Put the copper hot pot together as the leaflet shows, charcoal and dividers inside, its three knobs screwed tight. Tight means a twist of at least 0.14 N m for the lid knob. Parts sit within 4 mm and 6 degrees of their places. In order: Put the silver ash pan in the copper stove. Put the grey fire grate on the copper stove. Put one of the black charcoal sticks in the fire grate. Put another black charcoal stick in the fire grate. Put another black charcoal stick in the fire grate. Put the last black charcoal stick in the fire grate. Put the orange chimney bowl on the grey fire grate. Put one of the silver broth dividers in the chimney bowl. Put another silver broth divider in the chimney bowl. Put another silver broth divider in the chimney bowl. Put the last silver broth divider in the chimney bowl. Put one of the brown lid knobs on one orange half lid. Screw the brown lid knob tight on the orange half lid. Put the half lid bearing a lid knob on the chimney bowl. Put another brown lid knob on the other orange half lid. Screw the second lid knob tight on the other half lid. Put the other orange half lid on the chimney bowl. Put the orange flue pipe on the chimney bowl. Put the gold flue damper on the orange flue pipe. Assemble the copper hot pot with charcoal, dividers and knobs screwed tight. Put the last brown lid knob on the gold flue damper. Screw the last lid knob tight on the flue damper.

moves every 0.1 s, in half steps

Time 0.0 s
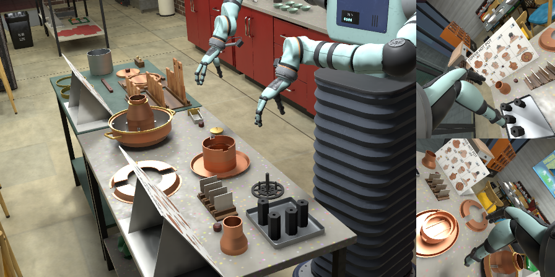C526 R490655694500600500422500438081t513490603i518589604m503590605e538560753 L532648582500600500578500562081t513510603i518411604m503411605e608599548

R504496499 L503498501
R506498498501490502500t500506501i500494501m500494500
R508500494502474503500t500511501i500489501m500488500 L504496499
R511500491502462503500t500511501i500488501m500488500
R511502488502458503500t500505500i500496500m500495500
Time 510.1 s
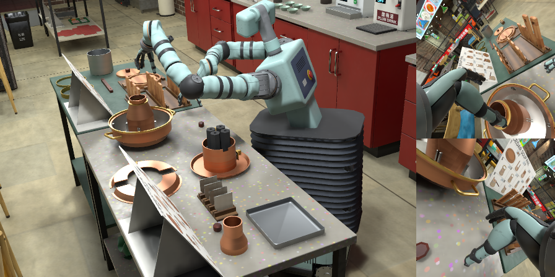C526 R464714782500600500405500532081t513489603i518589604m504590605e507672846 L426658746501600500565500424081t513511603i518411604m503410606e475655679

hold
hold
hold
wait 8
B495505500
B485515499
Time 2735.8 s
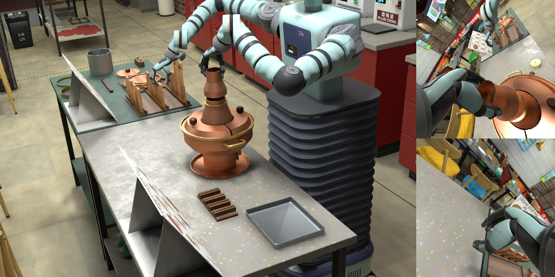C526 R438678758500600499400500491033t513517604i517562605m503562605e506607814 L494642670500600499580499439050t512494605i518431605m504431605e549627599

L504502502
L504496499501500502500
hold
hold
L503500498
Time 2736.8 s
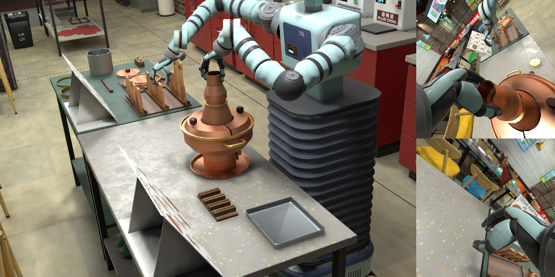C526 R438678758500600499400500491033t513517604i517562605m503562605e506607814 L494646670500600500579500439050t513494605i518431605m504431605e550631600

L504504499
L503504498
L503506498
L503506501
L503506501
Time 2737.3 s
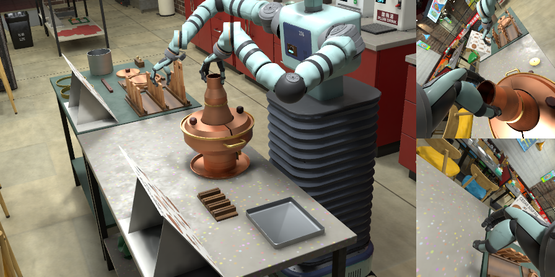C526 R438678758500600499400500491033t513517604i517562605m503562605e506607814 L494648670500600500579500439050t513494605i518431605m504431605e550633600

L503504498
L504504499
L504504499
hold
hold
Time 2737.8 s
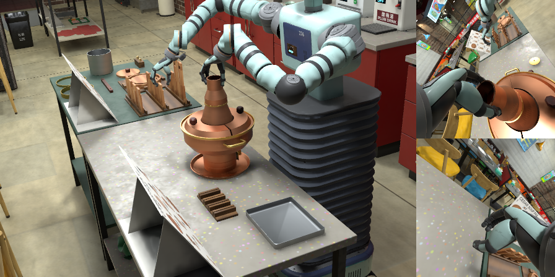C526 R438678758500600499400500491033t513517604i517562605m503562605e506607814 L494649670500600500579500439050t513494605i518431605m504431605e551634600

R518508495500482500500t500497500i500503500m500504500 Lt502484499i500510499m500505499
R537520490500462500500t500491500i500509500m500509500 Lt501495500i500503500m500502500
R547526488500450500500t500486500i500514500m500514500 Lt500501500i500499500m500499500
R554532488500442500500t500483500i500516500m500516500 L503498501t500501500i500499500m500499500
R556534487500440500500 Lt500502500i500498500m500498500
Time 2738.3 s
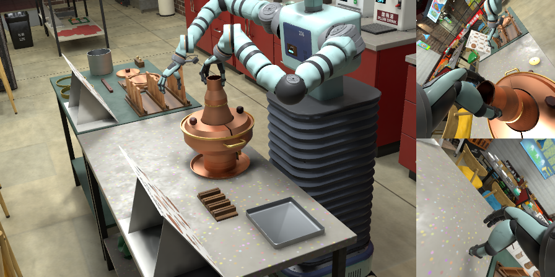C526 R449686755500600500413500451064t513501605i518578605m503578606e510607817 L494649670500600500579500439054t512496605i518429605m503430606e550634600

R556534487498438501500i500506500 L503492498t500502500i500498500m500497500
R556534487498438501500 L503470498t500505500i500493500m500493500
R558534485499440498500 L502446496t500506500i500492500m500492500
R558536485499438498500 L504442485t500503500
R557536484500438500500 L509450470
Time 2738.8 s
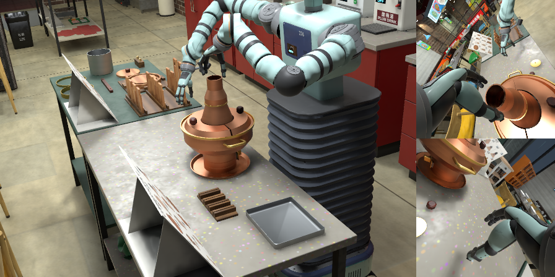C526 R463696752500600500455500411072t513497604i518582605m503581605e511609818 L494639668500600500579500439068t512502605i518421605m503421606e550627599

R557534484500438500500 L511466452e520488477
R558534483499438498500 L514486438e532504472
R557534484499438498500 L515500430e541512468
R557534484500438500500 L516508424e547516469
R558534485500440500500 L516524424
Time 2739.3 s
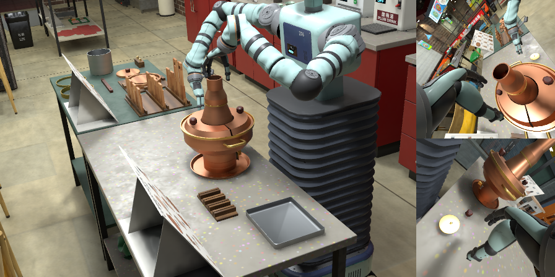C526 R479707747500600500513500401072t513497604i518582605m503581605e509619817 L497638650500600500579501439068t512501605i518421605m503421606e560628590

R556534487500440500500 L514538428
R554534488500440500500 L514546428
R550532488500444500500 L515550425
R539524490502456499500e480524477 L515552422e553540486
R529514493502470499500t500504500i500497500m500497500e484514480 L515552422e551540490
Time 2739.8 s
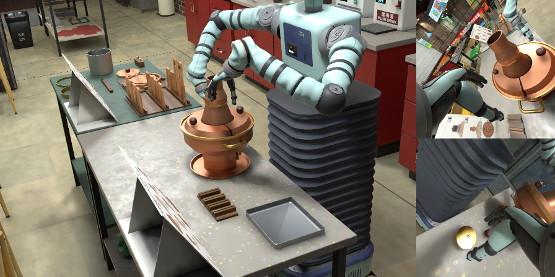C526 R491716744500600500559500419072t513497604i518581605m503581605e504628813 L501653629500600500579500439068t512501605i518421605m503421606e576638584

R514504496500486500500t500509500i500491500m500492500 L516552424e549536494
R506500498500496500500t500513500i500487500m500488500 L516550424497500499500
R503498501t500512500i500488500m500488500 L516552427
Rt500512500i500489500m500488500 L516552427
Rt500506500i500496500m500498500 L515550425
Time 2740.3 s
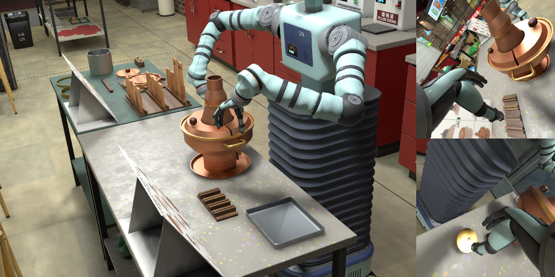C526 R492716744500600500562500422039t513513604i517565605m503565605e504629811 L504668607500600500579500439068t512501605i518421605m503421606e589646582

Rt500499500m500498500 L513548429
Rt500502500i500498500m500497500 L511538445
Rt500508499i500494499m500495499 L509524463
Rt500501500i500498500m500498500 L505510482
Rt500504500i500497500m500498500
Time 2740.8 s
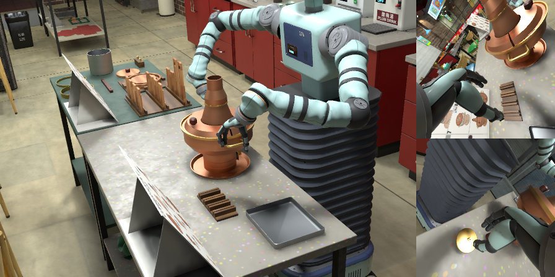C526 R492716744500600500562500422032t513517604i517561605m503562605e504629811 L506676596500600500579500439068t512501605i518421605m503421606e593650583

Rt500499500i500501500m501500500
Ri500501500m501500500
Rt500499500m500501500
hold
Rt500494500i500506500m499506500
R503498501t500488500i500511500m500511500
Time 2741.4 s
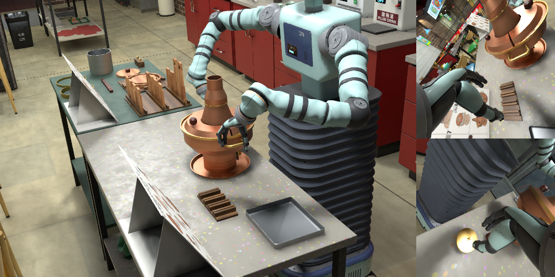C526 R492716744500600500562500422038t513514604i517565605m503565605e503629811 L506676596500600499579500439068t512501605i518421605m503421606e593650583

R503500501t500484500i500516500m500516500
Rt500485500i500514500m500514500
hold
hold
hold
hold
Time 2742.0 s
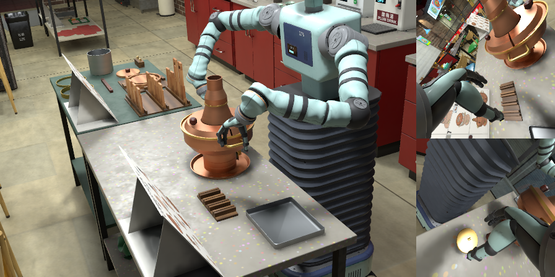C526 R492717744500600500562500422071t513497604i518581605m503581605e503629811 L506676596500600499579500439068t512501605i518421605m503421606e593650583

R501508502
R501526502
R501540502
R501544502501502502500
R501540502t500506500i500494500m500495500
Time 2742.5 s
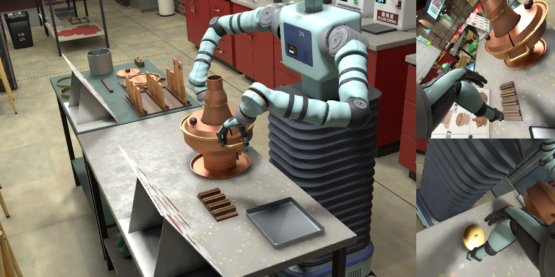C526 R492725744500600500562500421072t513497604i518581605m503581605e503635809 L506676596500600499579500439068t512501605i518421605m503421606e593650583

R501532502t500512500i500488500m500489500
R503520501t500512500i500489500m500488500
R502506499t500505500i500497500m500499500
Rt500507500i500497500m500501499
R501500502t501512500i500494500m500500499
Rm500498500
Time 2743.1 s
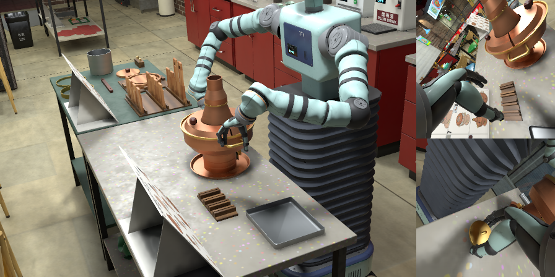C526 R492730744500600500562501421054t513507605i518573605m503573605e503639808 L506676596500600499579500439068t512501605i518421605m503421606e593650583

Rt501513499i500490500m500495500
hold
Rt501513499
R503498501
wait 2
R502472499
R501446494
R502434482e489456502
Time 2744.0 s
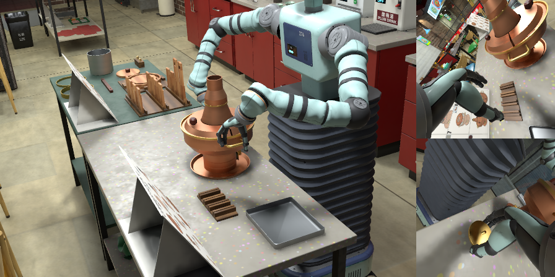C526 R492723743499600500561501421053t513506604i518572605m503572605e503635810 L506676596500600499579500439068t512501605i518421605m503421606e593650583

R503428469500502500500
R503418457499504498500
R503412447499506498500
R504410445500506500500
R505410446500506500500
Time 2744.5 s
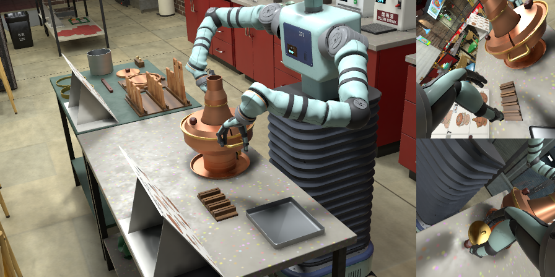C526 R492700730499600501558501418053t513506604i518572605m503572605e500623808 L506676596500600499579500439068t512501605i518421605m503421606e593650583

R504410445499506498500
R502410446499506498500
R504410445e480462470
R504410445498504501500 Le498506504
R504410445498506501500
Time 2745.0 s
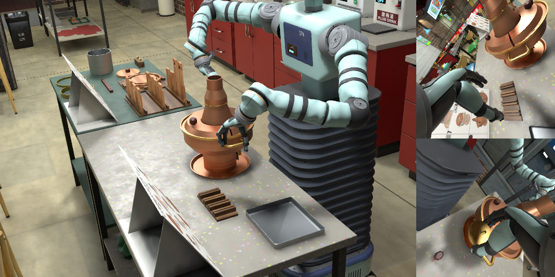C526 R493675714499600500553501415053t513506604i518572605m503572605e495613801 L506676596500600500579500439068t512501605i518421605m503421606e593650583

R505412446499506498500 L503498501
R503408447499506498500
R502410446498506501500
R502410446498506501500e484458455
R505410446500506500500e488454450
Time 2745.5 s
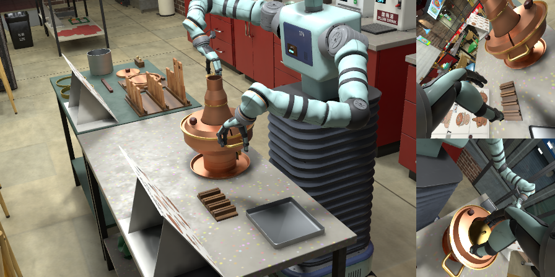C526 R493653700499600500549500413053t513506604i518572605m503572605e491602791 L506676596500600499579500439068t512501605i518421605m503421606e593650583

R505414446500506500500e490456453
R503422447498506501500
R503436443498506501500
R504462435497506499500
R505486429497508499500
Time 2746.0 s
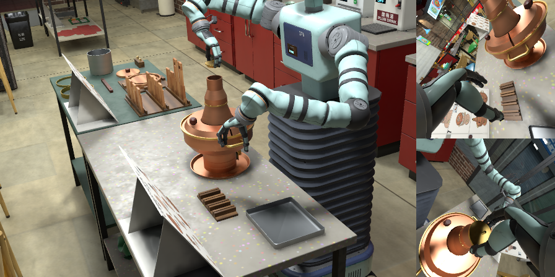C526 R494635681499600500543500410053t513506604i518572605m503572605e488593776 L506676596500600499579500439068t512501605i518421605m503421606e593650583

R504506430498508501500
R503518443498506501500
R503520462498504501500
R503512483
R502502499498502501500
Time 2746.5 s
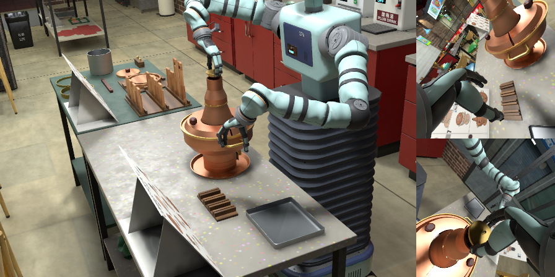C526 R494639669499600500539500408053t513506604i518572605m503572605e486594763 L506676595500600500579500439068t512501605i518421605m503421606e593650583

hold
hold
hold
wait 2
R501498504
hold
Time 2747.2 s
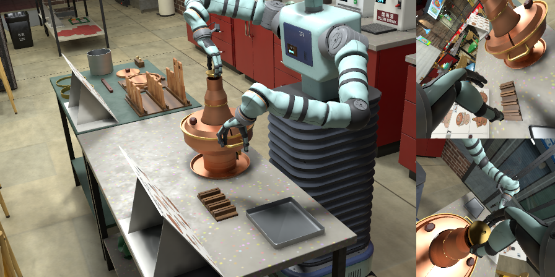C526 R494639669499600499539500408053t513506604i518572605m503572605e486594763 L506676596500600500579500439068t512501605i518421605m503421606e593650583

hold
hold
R502498503498500501500
R501502504496500501500
R501506504494500499500
R501506504
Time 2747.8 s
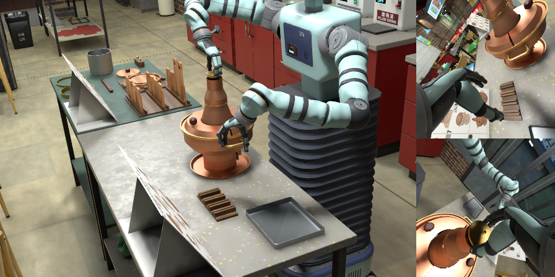C526 R494640670499600497539498408053t513506604i518572605m503572605e485596764 L506676596500600500579500439068t512501605i518421605m503421606e593650583

R501506504
R502504503
R502504503
R501504502t502513499i498490499m501496499
R501504502
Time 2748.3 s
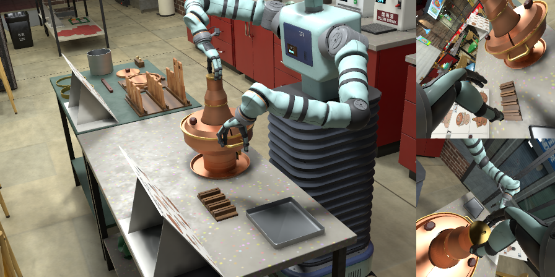C526 R494643670499600497539497408053t513506604i518572605m503572605e485597765 L506676596500600500579500439068t512501605i518421605m503421606e593650583

R502504503
R502502503
hold
hold
Rt500508500i500495500m500498500
Rt500501500i500499500m500499500
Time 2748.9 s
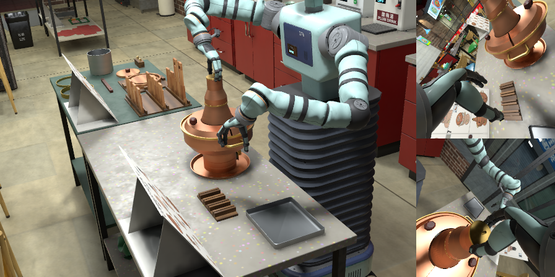C526 R494644670499600497539497408053t514506604i517572605m504572605e485598765 L506676596500600500579500439068t512501605i518421605m503421606e593650583

R502496503t500499500i500501500m500501500
Rt500498500i500501500m500502500
Rt500498500i500502500m500503500
R502494503t500498500i500503500m500503500
R502474503t500496500i500505500m500505500e504484499
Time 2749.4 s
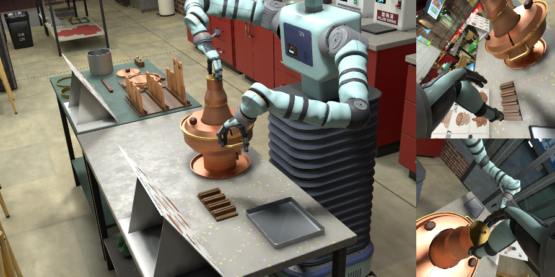C526 R494643670499600497539497408058t514503604i517574605m504574605e485597765 L506676596500600500579500439068t512501605i518421605m503421606e593650583

R505454504t499496500e506476498
R522458512500498500500i501502500e507478503
R542474520502494499500t499499500e508478512
R550502524502494499500e504490514
R549528523503494501500e499504510
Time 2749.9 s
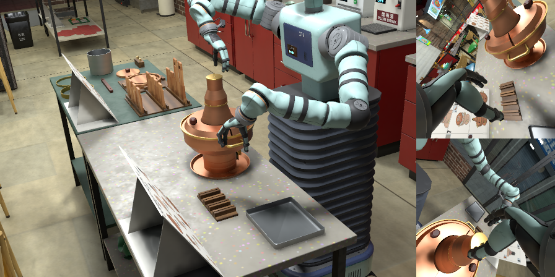C526 R501637673499600497541498409066t513499604i518578605m503578605e487591767 L506676596500600500579500439068t512501605i518421605m503421606e593650583

R546554522502494499500
R545570520502496499500t500504500i500496500m500497500
R541578518502496499500t500509500i500491500m500491500
R538580518502494499500t500513500i500487500m500488500
R532580515502496499500t500512500i500489500m500488500
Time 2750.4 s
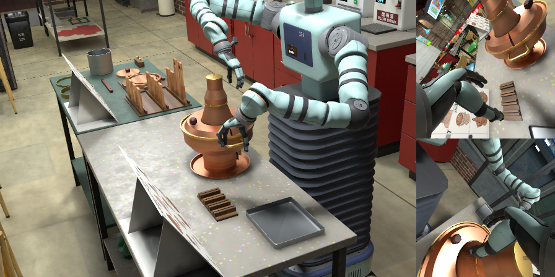C526 R513657678500600499546499411051t513507604i518570605m503571605e485599768 L506676596500600500579500439068t512501605i518421605m503421606e593650583

R521578510t500504500i500497500m500499500
R512562507500498500500i500499500m500499500
R506540506
R502518503t500504500i500496500m500497500
Rt500502500i500498500m500498500
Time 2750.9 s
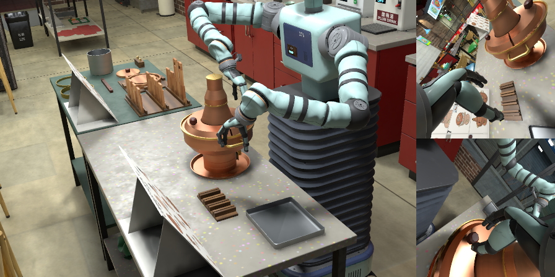C526 R516671679500600500547500412042t513512604i518565605m503567605e483608766 L506676596500600500579500439068t512501605i518421605m503421606e593650583

Rt500503500m500499500
Rt500507499i500496499m500497500
R501502502t500501500i500499500m500499500
R501518502500502500500i500501500
R498536501
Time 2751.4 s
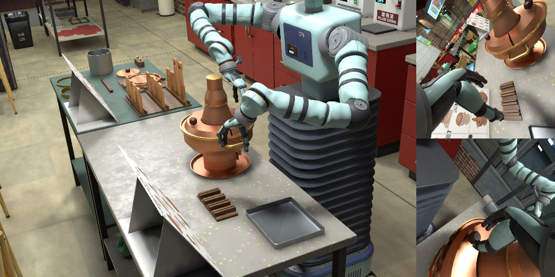C526 R516674679500600500546500411034t513516604i518562605m504564605e483609765 L506676596500600500579500439068t512501605i518421605m503421606e593650583

R498538501500502500500
R501530502t500502500i500498500m500498500
R502516503500502500500t500508500i500492500m500492500
R502502503501504502500t500512500i500489500m500488500
Rt500506500i500494500m500494500
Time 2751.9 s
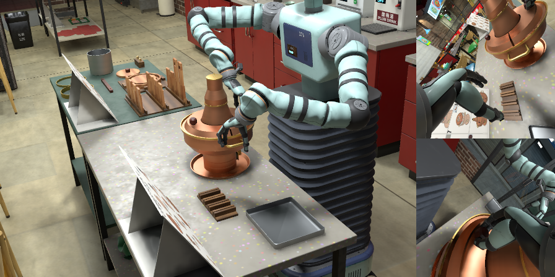C526 R515681679500600501544501410021t513522605i518557605m504556605e483613764 L506676596500600500579500439068t512501605i518421605m503421606e593650583

Rt500507498i500496499m500499499
Rt502519493i499489496m500497498
Rt503529488i499482493m500493497
Rt503528488i499481493m500492497
Rt503528488i500478492m501490497
hold
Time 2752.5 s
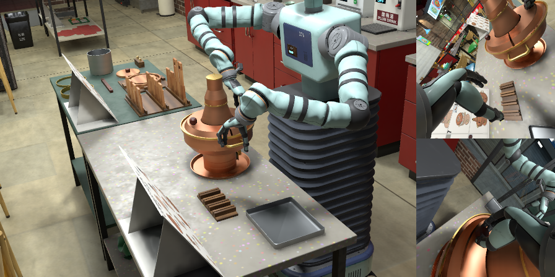C526 R515681679500600501544501410018t513525604i518556605m503555604e483613764 L506676596500600500579500439068t512501605i518421605m503421606e593650583

R501496502500502500500
R502496503500514500500t505529487
R501496504500526500500
R501498504500530500500
R502498503498528501500t509529487i495481492
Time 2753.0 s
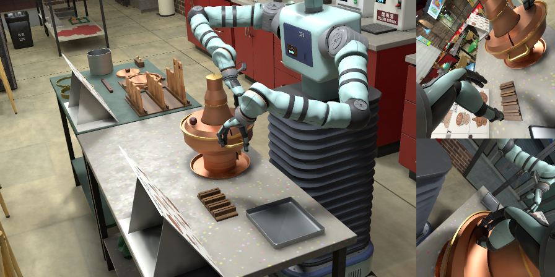C526 R515681679500600501529501404016t509525604i522554605m504554605e483613765 L506676596500600500579500439068t512501605i518421605m503421606e593650583

R501496502498518501500e500498500
hold
Rt509528488
hold
hold
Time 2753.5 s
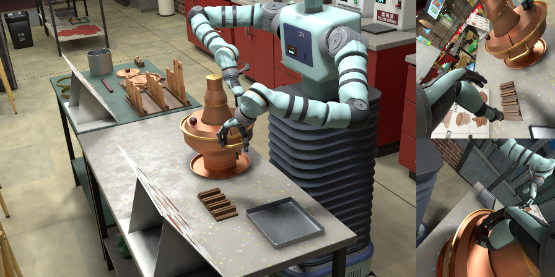C526 R515681679500600500521500402017t510525604i520554605m504554605e483613765 L506676596500600500579500439068t512501605i518421605m503421606e593650583

hold
Rt510527488i496481492m500493497
R503496505
hold
R502496503t508528487m500493497
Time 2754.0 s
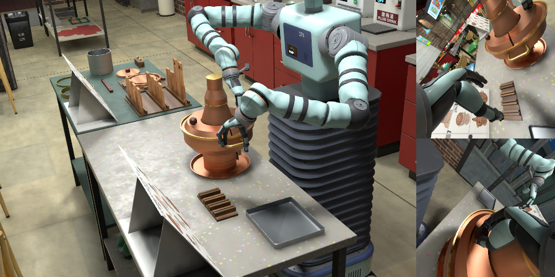C526 R515681679500600500521500402018t513525604i517556605m504554605e483613766 L506676596500600500579500439068t512501605i518421605m503421606e593650583

Rt508529487i500479492
hold
R502496503500504500500
R501496502500512500500
R501496502500522500500
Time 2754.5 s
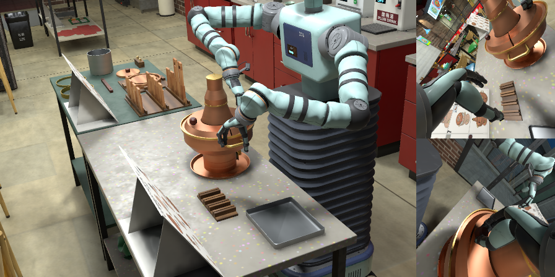C526 R515681679500600500518500402017t514525604i516556605m503553604e483613766 L506676596500600500579500439068t512501605i518421605m503421606e593650583

R502496503500526500500
R502496503500526500500
R502496503500516500500
hold
hold
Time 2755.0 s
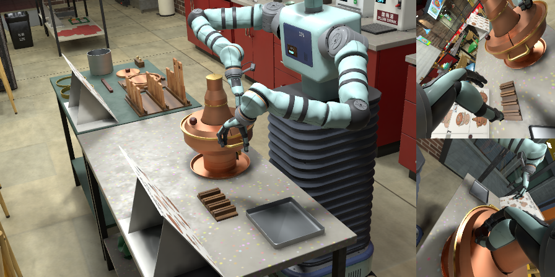C526 R515680679500600501501501400017t513525604i516556605m504554605e483615765 L506676596500600500579500439068t512501605i518421605m503421606e593650583

R501496504498514501500
R501496504498526501500t507529487i500478491
R501498504500528500500
R501498504500526500500
R499496503500518500500
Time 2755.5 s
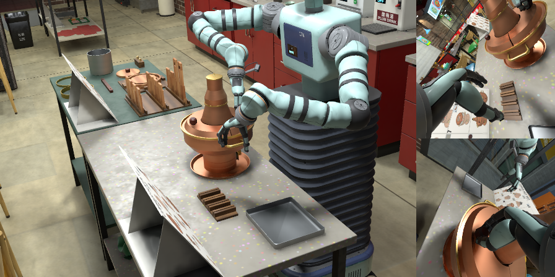C526 R515680679500600500483500402017t511525604i515556605m504554605e483618764 L506676596500600500579500439068t512501605i518421605m503421606e593650583

hold
hold
R501498504500488500500t507522492i502483495m500494498
R501498504500478500500t502508498i501494499m500498499
R501496504500484500500t499500500i499500500m500501500
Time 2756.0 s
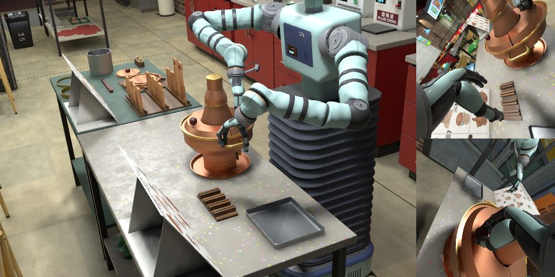C526 R515680679500600500489500401018t513525604i516557606m503554605e483618765 L506676596500600500579500439068t512501605i518421605m503421606e593650583

R501496504t499499500i499501500m500502500
Rt499498500i499502500m500502500
Rm500502500
Rt500493499i500505499m500506500
Rt500493500i501506499
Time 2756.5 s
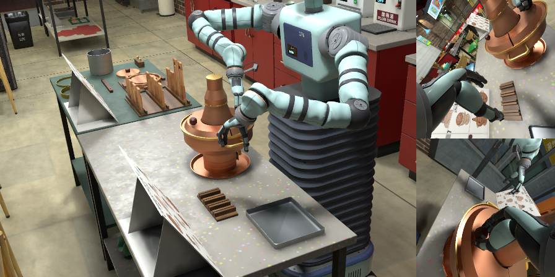C526 R515680679500600500491500400028t512520604i515561605m503559605e483617765 L506676596500600500579500439068t512501605i518421605m503421606e593650583

Rt501495500i502504500
Ri502500500
Ri502498500
R503498501498494501500m500501500
R503498501498486501500
